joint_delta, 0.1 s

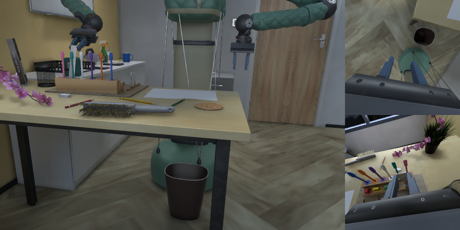R joints 31 74 -69 119 -10 -45 90, 673 -434 924, 84 -1 -54, 0 -100 3, 25. L joints 8 64 -53 134 41 -82 63, 383 290 842, 0 0 -100, 0 -100 0, 46. Torso joints 859. Base. Camera 1739 190 958, -95 -17 -27, -18 98 2

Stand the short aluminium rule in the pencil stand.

R572499478474716529369476 L500500500501500500500500 B500500500
